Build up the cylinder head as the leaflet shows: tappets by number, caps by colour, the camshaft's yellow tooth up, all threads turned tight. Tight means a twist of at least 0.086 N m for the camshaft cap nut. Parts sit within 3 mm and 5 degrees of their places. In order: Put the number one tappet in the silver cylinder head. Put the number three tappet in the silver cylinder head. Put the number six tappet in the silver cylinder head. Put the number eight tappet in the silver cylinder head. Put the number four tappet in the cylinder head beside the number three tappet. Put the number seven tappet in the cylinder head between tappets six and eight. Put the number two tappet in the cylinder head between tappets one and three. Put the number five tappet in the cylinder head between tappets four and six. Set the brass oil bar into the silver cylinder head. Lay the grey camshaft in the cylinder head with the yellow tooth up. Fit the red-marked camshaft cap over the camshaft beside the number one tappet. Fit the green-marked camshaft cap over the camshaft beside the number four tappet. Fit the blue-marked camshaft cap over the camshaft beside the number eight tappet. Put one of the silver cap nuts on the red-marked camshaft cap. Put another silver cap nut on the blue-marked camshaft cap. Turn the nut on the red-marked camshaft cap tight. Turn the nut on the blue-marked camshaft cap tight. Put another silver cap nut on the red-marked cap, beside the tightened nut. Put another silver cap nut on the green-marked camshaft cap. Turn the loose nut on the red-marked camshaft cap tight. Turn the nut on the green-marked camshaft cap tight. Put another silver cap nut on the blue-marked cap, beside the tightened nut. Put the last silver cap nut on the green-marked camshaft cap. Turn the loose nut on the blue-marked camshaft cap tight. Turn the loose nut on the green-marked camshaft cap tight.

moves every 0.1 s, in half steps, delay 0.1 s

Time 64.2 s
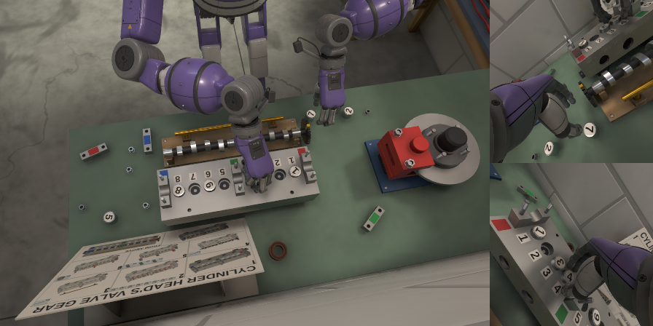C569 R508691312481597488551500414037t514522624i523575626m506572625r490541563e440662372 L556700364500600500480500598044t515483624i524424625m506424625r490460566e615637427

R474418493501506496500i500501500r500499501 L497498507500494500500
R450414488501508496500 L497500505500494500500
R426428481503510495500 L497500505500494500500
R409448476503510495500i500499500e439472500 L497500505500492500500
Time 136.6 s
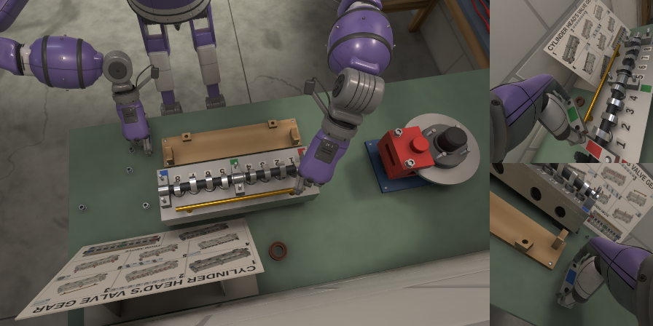C569 R435714346500600500519500402047t515504625i515588626m506544563r490542557e358641366 L534670306501600500540499592048t514497625i515413625m506456563r490458556e557627400

L424502508500462502500
L424502508500462502500
L422506506500462502500
L422504506500460502500
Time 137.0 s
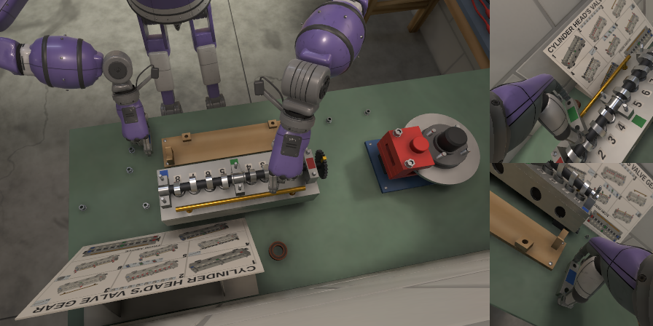C569 R435714346500600500519500402047t515504625i515588626m506545563r490543556e358641366 L519671307500600500514500599048t514497625i515413625m506456563r490458556e556624399

L422506506500460500500
L430512506500464500500
L442524504500470500500e466502466
L460526504500478500500
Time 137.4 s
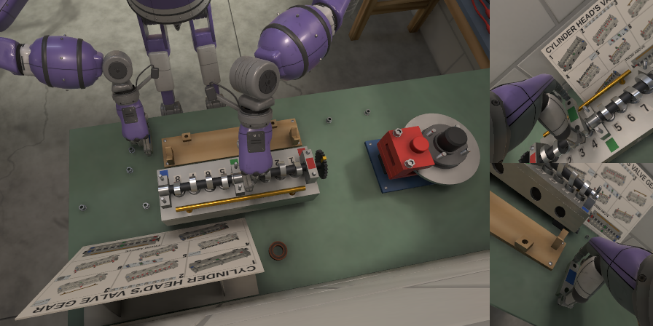C569 R435714346500600500519500402047t515504625i515588626m506545563r490543556e358641366 L504673309500600500488500599048t514497625i515413625m506456563r490458556e550624393

L480514502
hold
hold
hold
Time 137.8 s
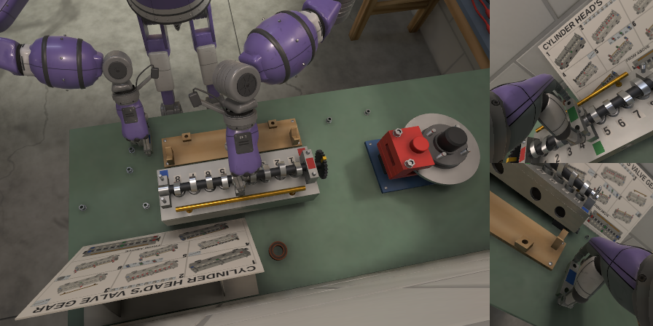C569 R435714346500600500519500402047t515504625i515588626m506545563r490543556e358641366 L500675309500600500481500598048t514497625i515413625m506456563r490458556e547625389

hold
L502502500
L502504502
L502508502
L500510502
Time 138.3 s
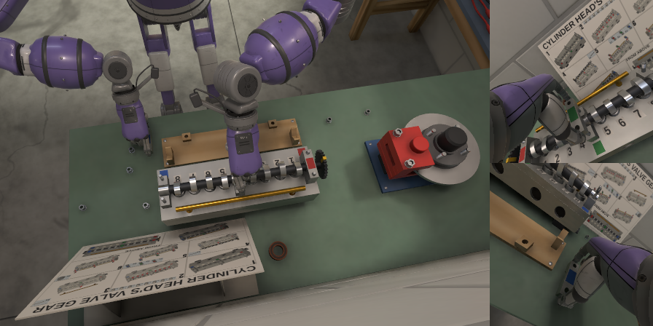C569 R435714346500600500519500402047t515504625i515588626m506545563r490543556e358641366 L500676309500600500481500598048t514497625i515413625m506456563r490458556e547625389

L500512500
L500512500
L500512500
L500510500
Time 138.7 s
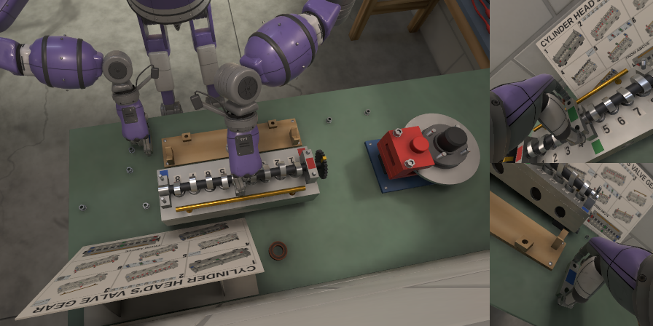C569 R435714346500600500519500402047t515504625i515588626m506545563r490543556e358641366 L500678309500600500481500598048t514497625i515413625m506456563r490458556e547626390

L502510500
L502512500
L500512500
L500512500
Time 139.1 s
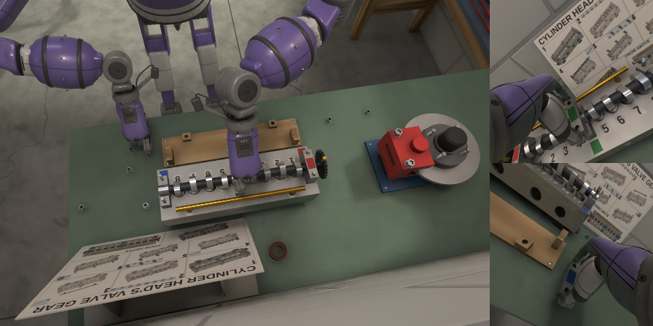C569 R435714346500600500519500402047t515504625i515588626m506545563r490543556e358641366 L500680309500600500481500598048t515497625i515413625m506456563r490458556e547627390

L500512500
L500512500
L500510500
hold
